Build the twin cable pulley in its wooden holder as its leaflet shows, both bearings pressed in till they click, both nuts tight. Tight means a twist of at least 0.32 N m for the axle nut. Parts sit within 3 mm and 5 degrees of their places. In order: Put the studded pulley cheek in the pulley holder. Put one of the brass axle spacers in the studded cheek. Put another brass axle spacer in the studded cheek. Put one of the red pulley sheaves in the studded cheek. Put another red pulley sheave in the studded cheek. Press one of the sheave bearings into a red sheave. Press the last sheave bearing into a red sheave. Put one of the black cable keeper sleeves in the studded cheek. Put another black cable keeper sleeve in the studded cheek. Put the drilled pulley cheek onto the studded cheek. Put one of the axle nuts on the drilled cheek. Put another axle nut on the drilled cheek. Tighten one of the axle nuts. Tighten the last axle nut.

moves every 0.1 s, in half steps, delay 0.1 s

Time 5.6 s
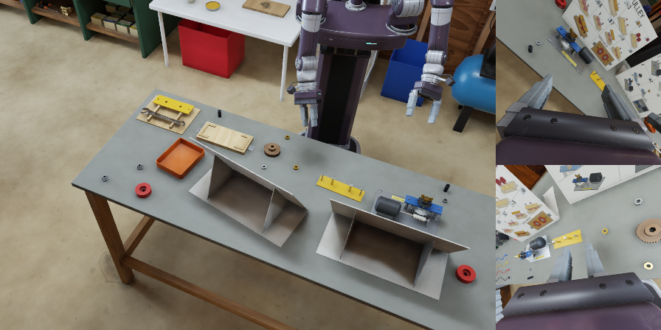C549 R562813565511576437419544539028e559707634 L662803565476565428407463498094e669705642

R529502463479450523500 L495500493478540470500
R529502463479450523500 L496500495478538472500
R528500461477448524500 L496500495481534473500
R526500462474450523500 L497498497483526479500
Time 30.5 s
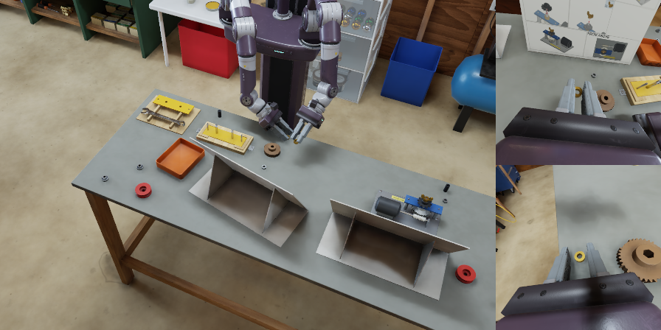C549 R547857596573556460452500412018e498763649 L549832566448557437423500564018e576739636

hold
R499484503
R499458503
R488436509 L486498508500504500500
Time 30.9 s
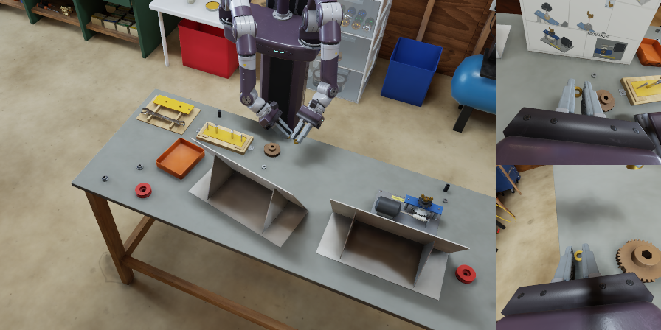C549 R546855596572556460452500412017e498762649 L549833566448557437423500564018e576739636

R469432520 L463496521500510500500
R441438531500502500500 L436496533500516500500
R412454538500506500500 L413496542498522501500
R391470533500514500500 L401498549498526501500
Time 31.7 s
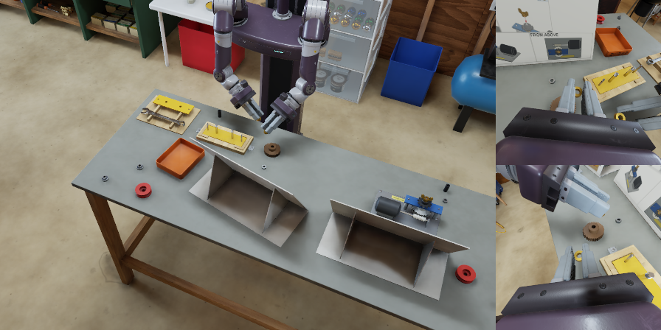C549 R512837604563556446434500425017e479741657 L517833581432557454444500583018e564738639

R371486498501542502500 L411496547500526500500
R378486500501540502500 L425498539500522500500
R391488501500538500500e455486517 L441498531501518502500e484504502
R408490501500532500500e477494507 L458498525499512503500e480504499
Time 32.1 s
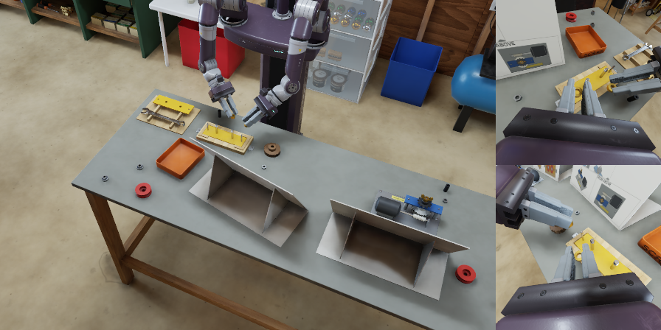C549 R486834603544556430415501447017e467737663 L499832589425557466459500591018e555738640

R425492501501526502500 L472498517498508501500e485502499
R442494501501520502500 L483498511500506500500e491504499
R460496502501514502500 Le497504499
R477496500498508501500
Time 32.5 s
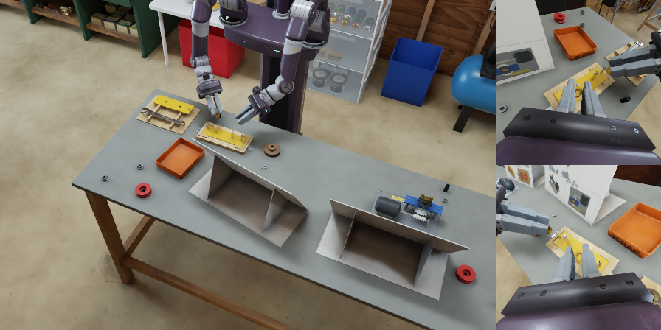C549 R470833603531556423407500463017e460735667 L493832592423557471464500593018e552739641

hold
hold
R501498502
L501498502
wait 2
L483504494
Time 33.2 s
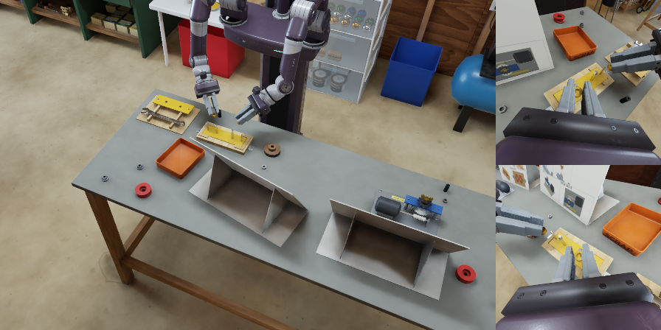C549 R469833603530556422407500464017e460735667 L493832592423557471464500593018e552739641

L465512488
L463514488
L473514491
L486514497
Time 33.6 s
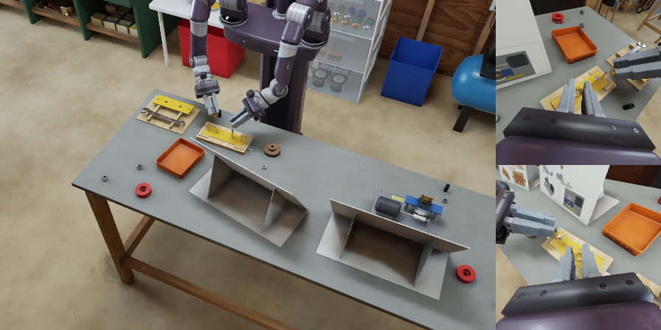C549 R469833603530556423407500464017e460735667 L487835590423557471465500594018e549742639

L498514501
L501510502
L501508502
L501504502
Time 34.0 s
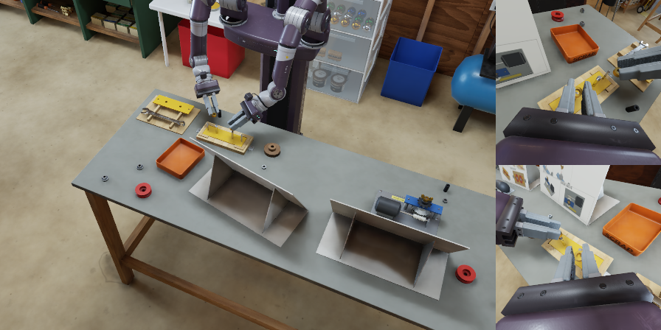C549 R469833603530556422407500464017e460735667 L486838589423557471464500593018e547746638

hold
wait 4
L503498501
hold
hold
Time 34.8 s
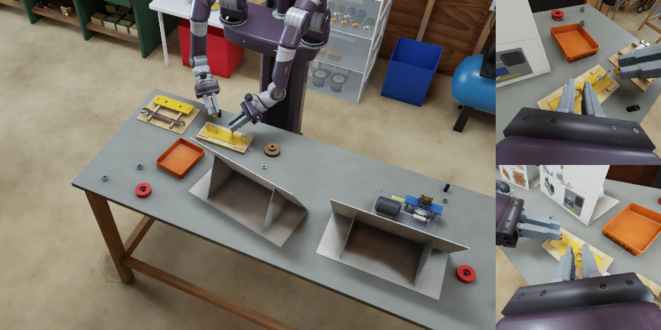C549 R469833603530556422407500464017e460735667 L486839589423557471464500593018e547746638

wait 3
L500500500
L501504502
L501508502
L501510502500498500500
L501510502
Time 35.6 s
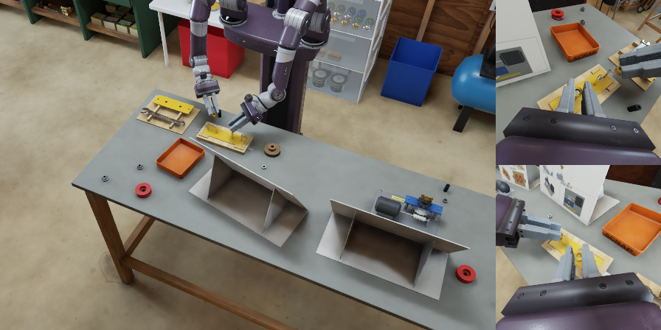C549 R469833603530556422407500464017e460735667 L486840589423557471464500593018e547747637

L501508502
L501508502
L503508503
L503508503
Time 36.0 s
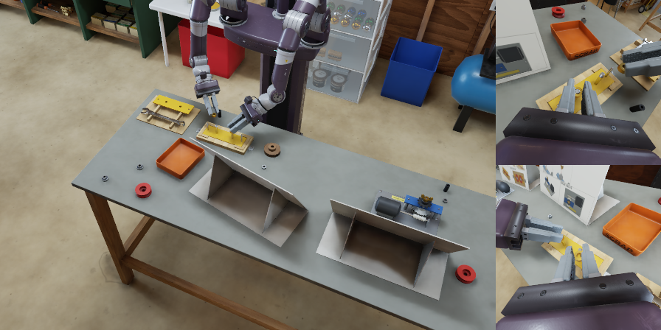C549 R469833603530556422407500464017e460735667 L486842589423557470464500593018e547749637

L501508502
L501510502
L501508502
L503508501
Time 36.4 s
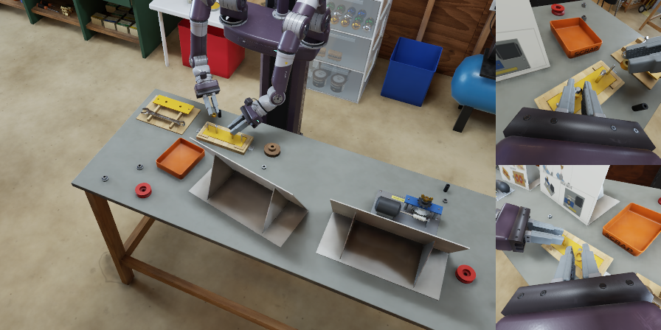C549 R469833603530556422407500464017e460735667 L486845589423557470464500593018e546751636

L503508501
L501510502
L501510502
L503508501
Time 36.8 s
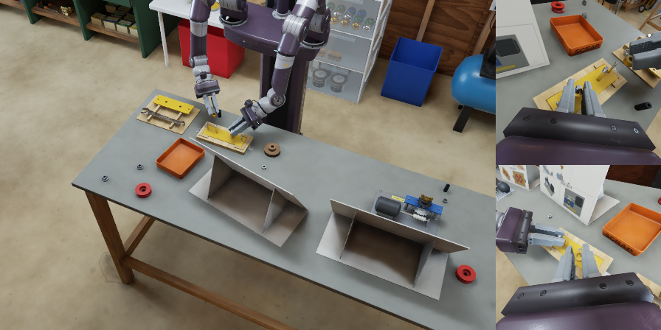C549 R469833603530556422407500464017e460735667 L486847589423557470464500593018e546753636

L503508501
L501510502
L501510502
L501508502
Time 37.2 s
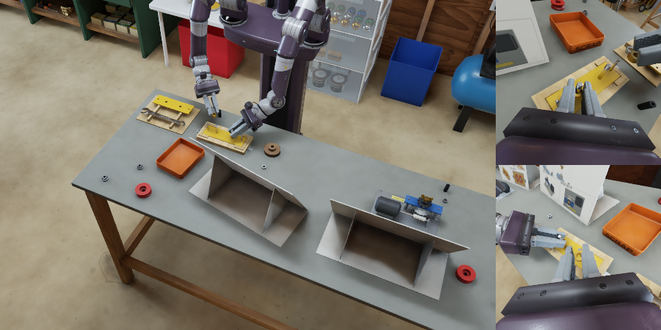C549 R469833603530556422407500464017e460735667 L486849589423557470464500593018e546755635

L503508503
L503506501
hold
L501498502
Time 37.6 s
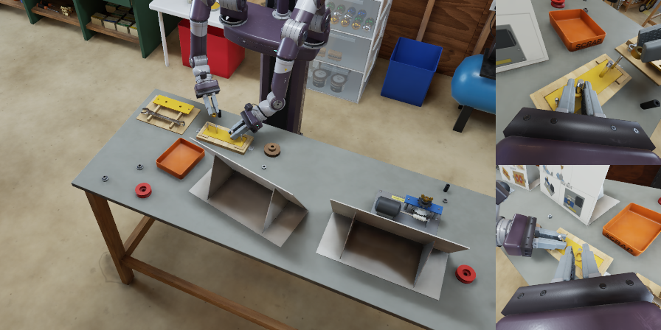C549 R469833603530556422407500464017e460735667 L486852589423557470464500593018e546757635

hold
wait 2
L501498502500500500511
hold
hold
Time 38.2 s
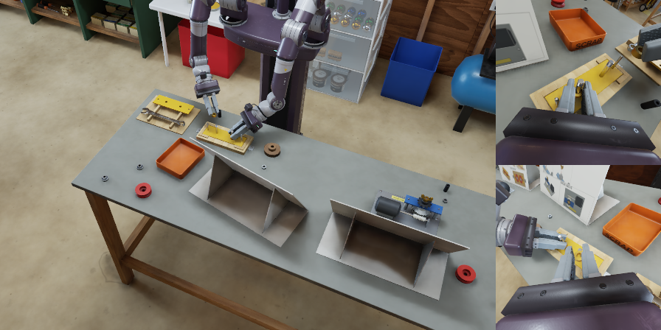C549 R469833603530556422407500464017e460735667 L486852589423557470464500593020e546757635

R501498502
R506502489 L502484499
R514508469 L502456499
R516514464501502502500 L504432499
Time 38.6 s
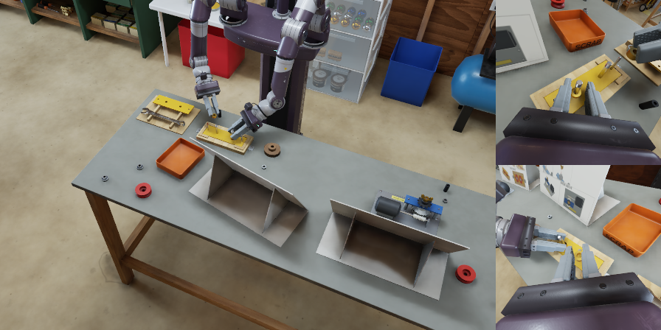C549 R470833601530556423407500464017e460735666 L486849589424557470463500593029e546756635

R512518476501502502500 L507420497
R507518491 L515432490500496500500
R502514499 L528458478500492500500
R501508502 L531484475500492500500
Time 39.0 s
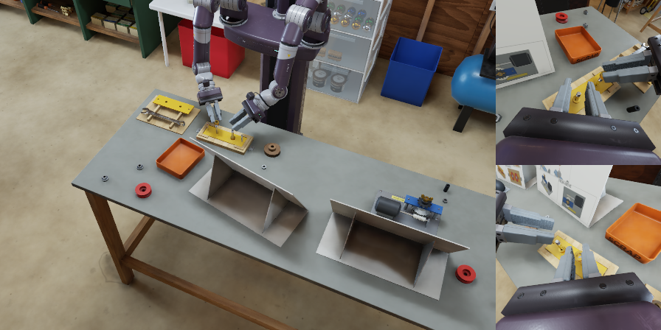C549 R472837596529556423406500465017e462739663 L488835587424557468461500592029e548744638

L526494477500492500500
R501500502 L521498483500494500500
L515498490500496500500
L509498495
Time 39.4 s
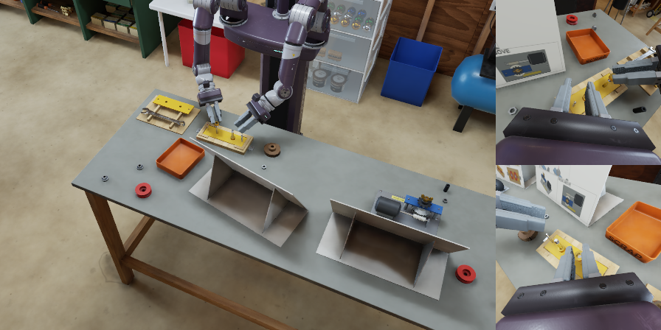C549 R472838596529556423406500465017e462741662 L494834583426557465457500590029e551742637

hold
hold
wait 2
R502496499
hold
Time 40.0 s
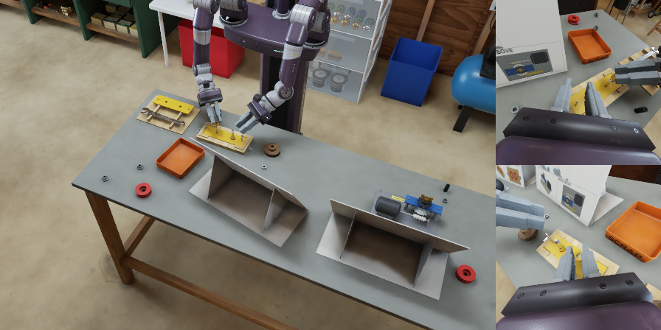C549 R472838597529556423406500465017e462741662 L494834582426557464456500590029e552742637

R500498500500498500500
R501502502
R501506502
R501508502
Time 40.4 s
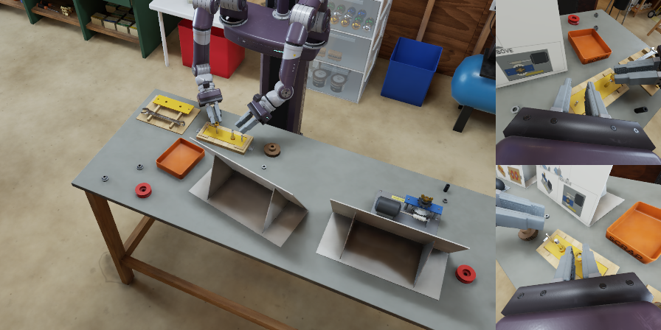C549 R472839596530556423407500464017e462741662 L494834582426557464456500590029e552742637

R501508502
R501508502
R501510502
R501510502
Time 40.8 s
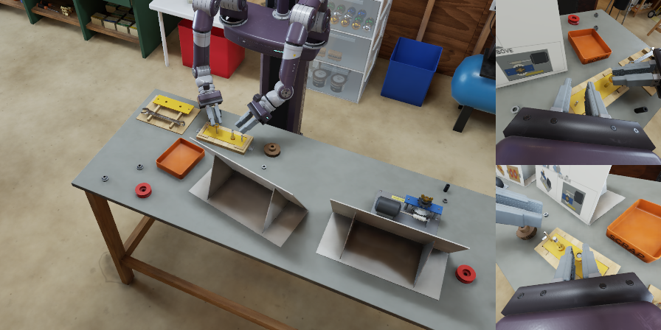C549 R472841596530556423407500464017e462743661 L494834582426557464456500590029e552742637

R501508502
R501508502
R501508502
R501510502
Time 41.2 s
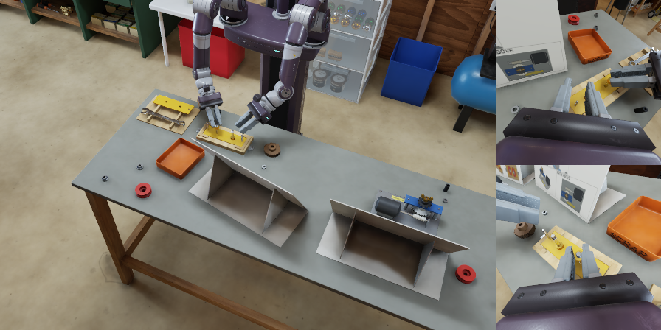C549 R472843596530556423407500464017e462745661 L494834582426557464456500590029e552742637

R500510504
R499508503
R501508502
R501510502
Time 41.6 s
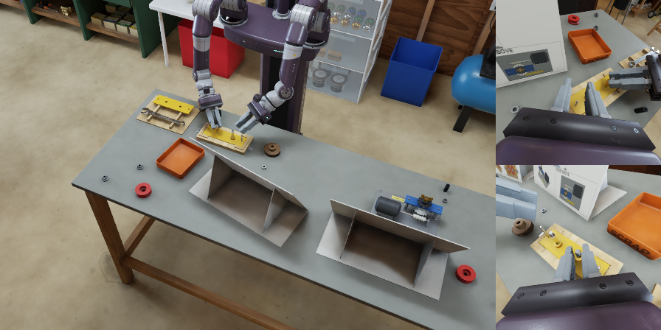C549 R472846596530556423407500464017e461747660 L494834582426557464456500590029e552742637

R501510502
R501508502
R501508502
R501508502
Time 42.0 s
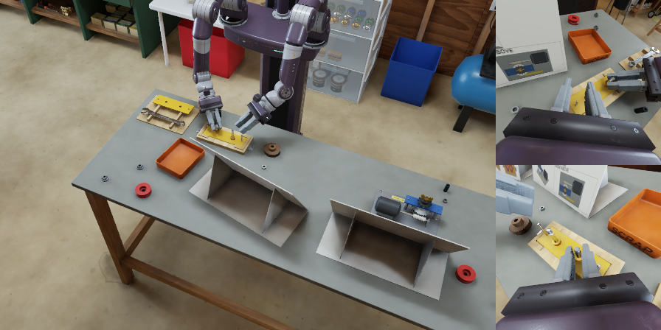C549 R472848596530556423407500464017e461749659 L494834582426557464456500590029e552742637

R501510504
R501510504
R501508502
R501506502
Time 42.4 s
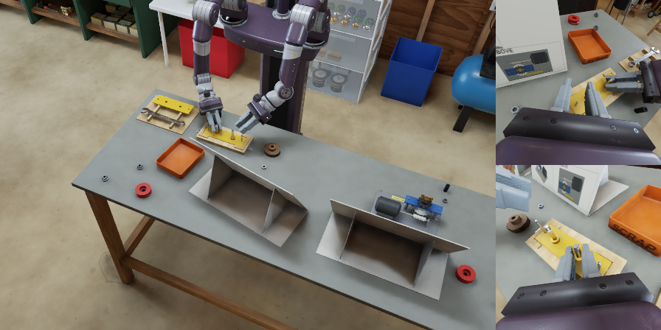C549 R472850596530556423407500464017e461752659 L494834582426557464456500590029e552742637

hold
hold
hold
R501500502500500500511 L501498502500500500540
L501498502500500500540
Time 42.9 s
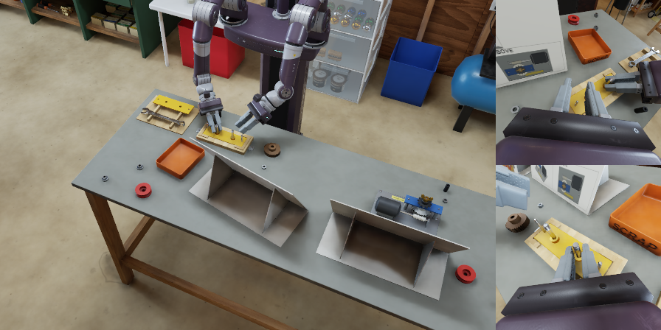C549 R472851596530556423407500464017e461753659 L494834582426557464456500590029e552742637

L501498502500500500537
R498498501 L501498502
hold
hold
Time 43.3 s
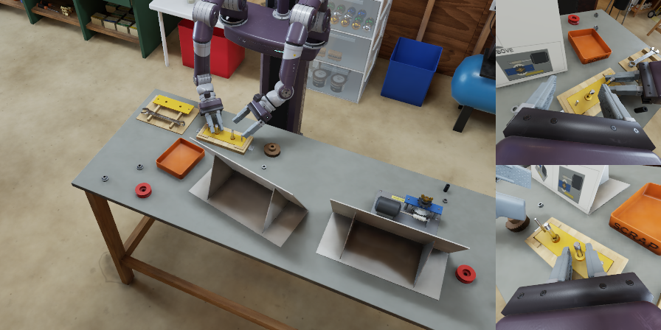C549 R472851596530556423407500464028e461753659 L494834582426557464456500590081e552742637

R498480501 L515494501
R498452501 L540486499500506500500
R491426505500502500500 L571478496499510498500
R480410516500504500500 L596472493501514497500
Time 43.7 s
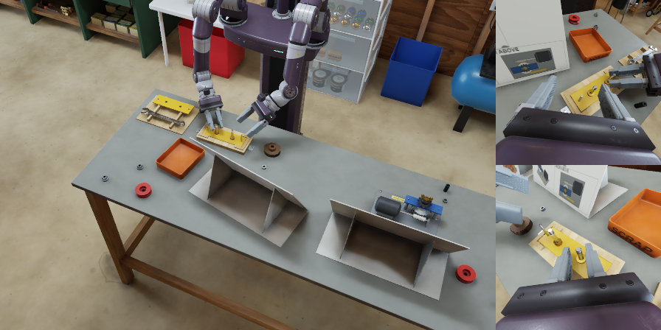C549 R471843597529556423406500465028e461745661 L502832581425558467460500591081e557740636

R459422539500510500500 L613470493500516496500
R432448563500516500500 L619470493500518496500
R411468579502520499500 L621468492502520495500
R401478587502522499500 L621466492502520495500
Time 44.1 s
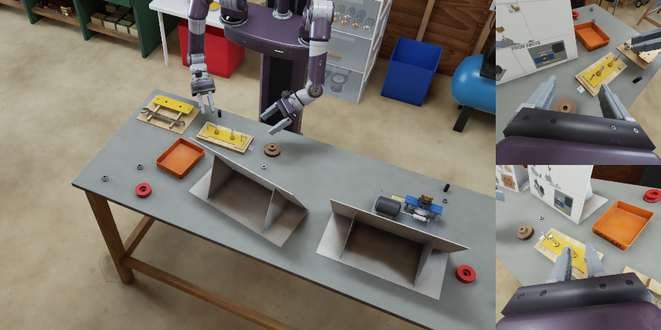C549 R461831606522557421404500473028e458734669 L524826580423559475470501595081e568735633

R401482589503524501500 L617468493502518495500
R406482585503522501500 L611470494501516497500
R420484576503520501500 L597474495501514497500
R432488563502518499500 L581480494500512496500
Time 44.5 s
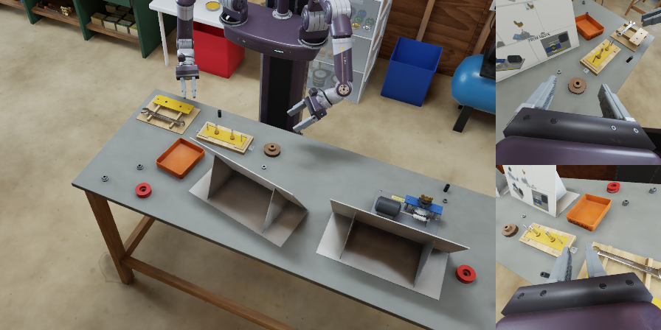C549 R440828624509558419401500489028e448728683 L548819578422561485482501598081e582732631

R450492547502512499500 L561484496500510496500
R462492534503508501500 L542488499501508497500
R476494522501506502500 L527492498
R489498511500504500500
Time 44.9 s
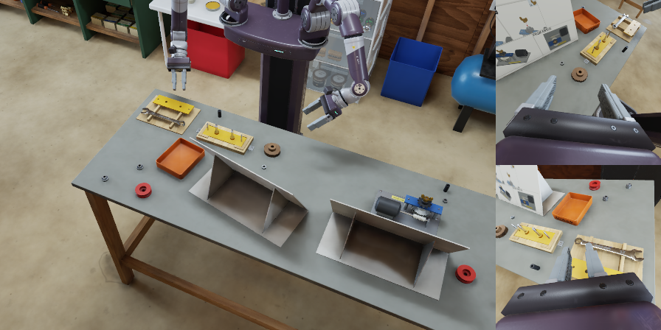C549 R430826633502559419400500497028e443726691 L560816578423563491489500599081e589732630

hold
R501498502
hold
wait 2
B500501500
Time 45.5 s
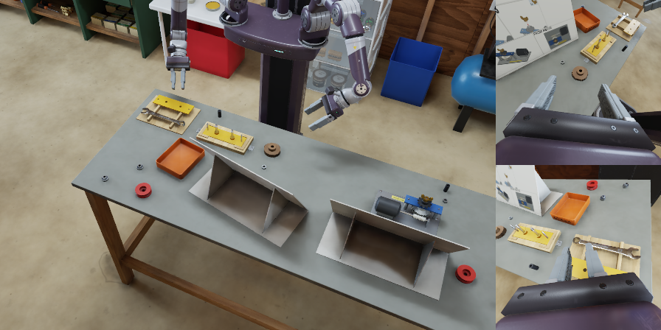C549 R430826634502559419400501498028e443726692 L561816577423563491489500599081e590732629

B502505500
B504511500
B506518500
B508524500
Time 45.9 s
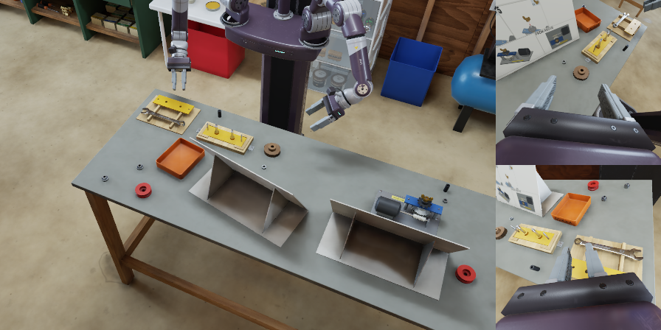C549 R432826632502559419400501498028e445726690 L563816575423563491489501599081e591732628

L506500500 B510529500
B512534500
B513540500
B515545500
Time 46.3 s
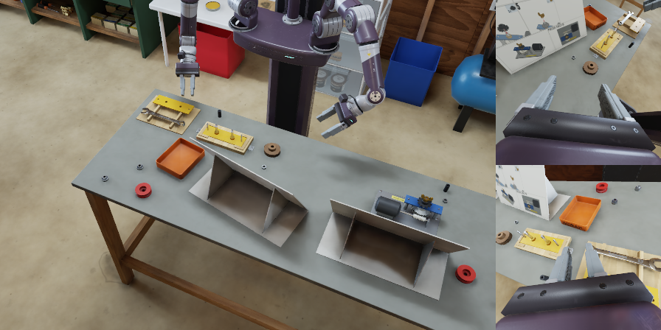C549 R442826622502559419400501498028e454726681 L573816566423563491489500599081e601732619

B517549500
R503498501 B518554500
B519557500
B521561499
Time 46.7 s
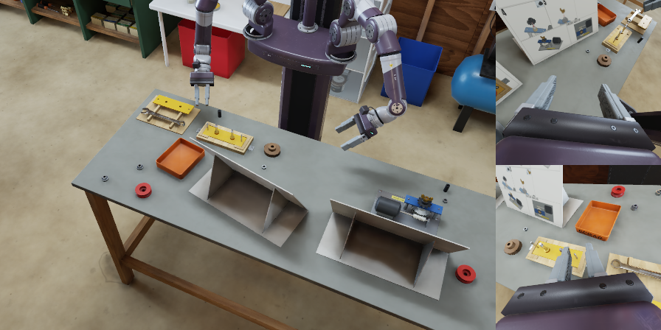C549 R459826606502559419400501498028e470726666 L590816550423563491489500599081e617732604

B522563499
B522566500
B523568500
B524570500
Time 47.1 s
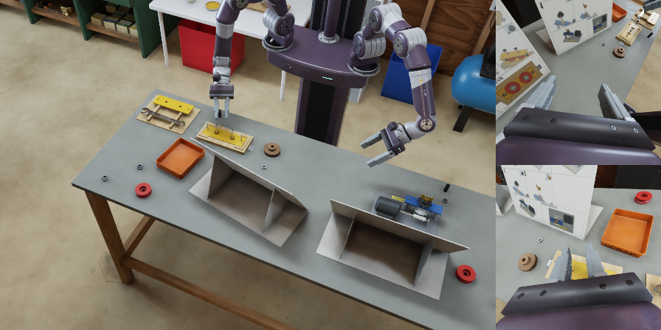C549 R483826584501559419400501499028e496726641 L614816527423563491489500599081e643732579

B524570500
B523570500
B524571500
B524570500
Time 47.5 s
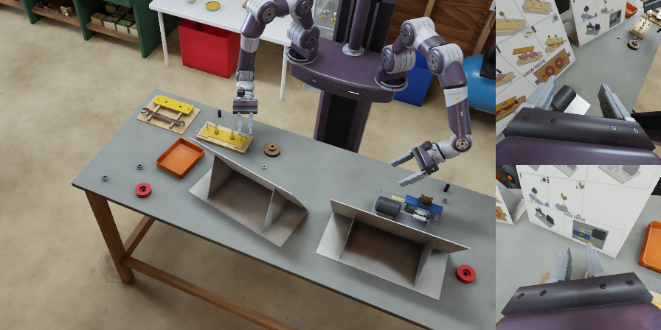C549 R506826562501559419400501499028e520726620 L638816505423563491489500599081e666732557

B523569500
B522567500
B522564500
B521562499
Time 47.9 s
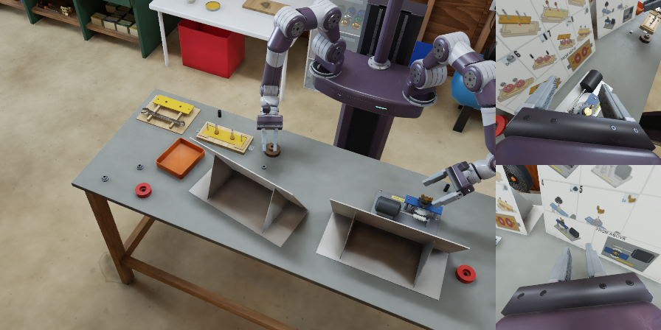C549 R526826543501559419400500499028e537726604 L658816487423563491489500599081e683732542

B520558499
B519555500
B517550500
B515547500
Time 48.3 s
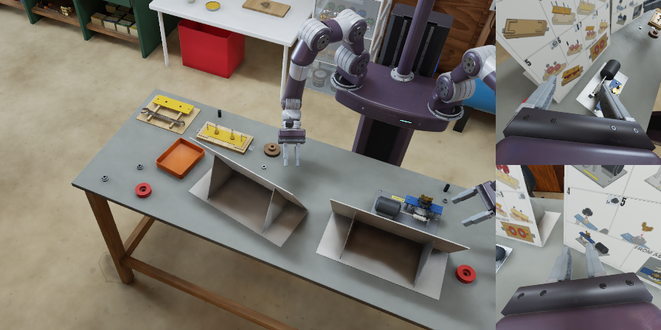C549 R545826526501559419400500499028e556726586 L676816469423563491489500599081e703732523

B514542500
B513536500
B510530500
B508526500
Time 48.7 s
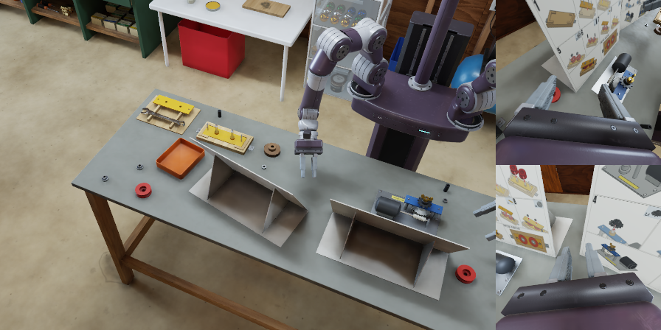C549 R559826513501559419400500499028e570726572 L690817456422563491489500599081e717732510

B507520500
B505513500
B502507500
hold
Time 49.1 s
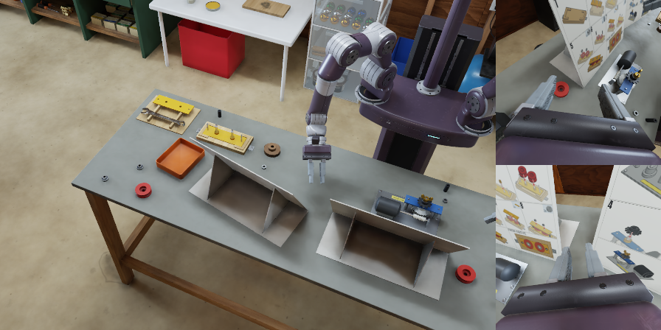C549 R564826508501559419400500499028e577726566 L695817451422563491489500599081e723732504

hold
hold
hold
hold
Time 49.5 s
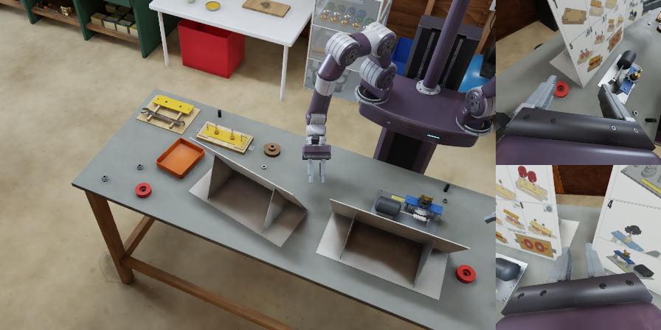C549 R564826508501559419400501499028e577726566 L695816451423563491489500599081e724732503

Re508504505 L515526499
L526552496
L536572495
L544578492499500498500
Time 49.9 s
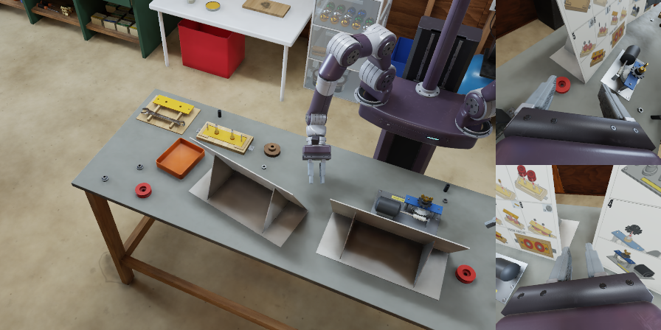C549 R564826508501559419400501499028e579726567 L699824450422563491489500599081e726737501

L538576494
L530560495
L520542497
L515526499
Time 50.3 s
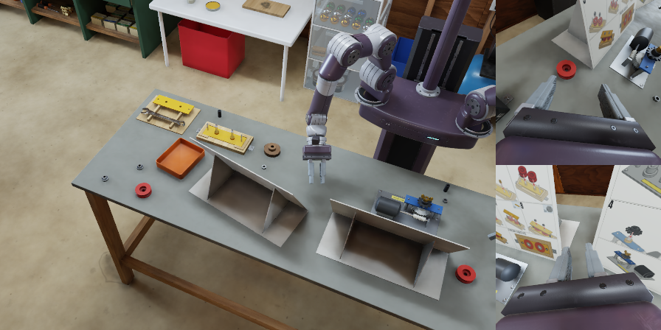C549 R564826508501559419400501499028e578726566 L706839449422563492490500599081e732750496

L507514502
hold
hold
hold
hold
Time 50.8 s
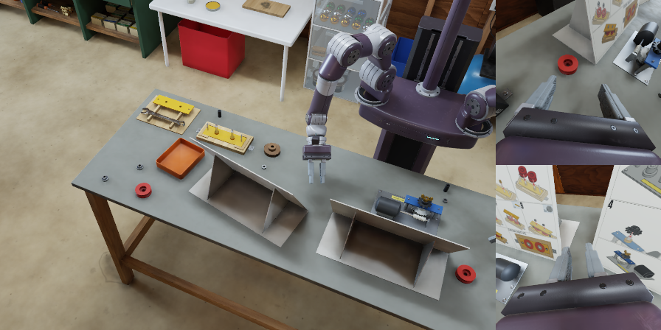C549 R564826508501559419400501499028e578726566 L708841448423563491489500599081e733753495

L474508489502500499500
L445520474
L422530464
L413536458
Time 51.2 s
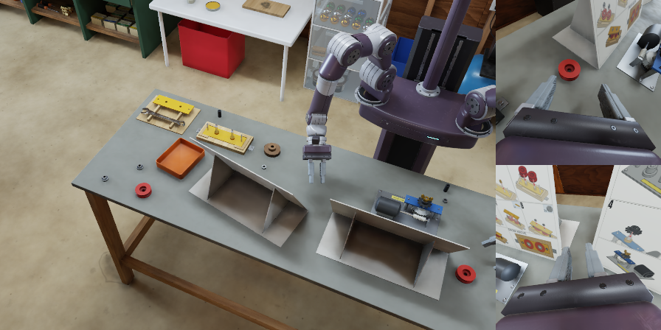C549 R564826508501559419400500499028e578726566 L700845445423563492489499599081e730756493

L423540467
L443542479
L468538489
L484532498
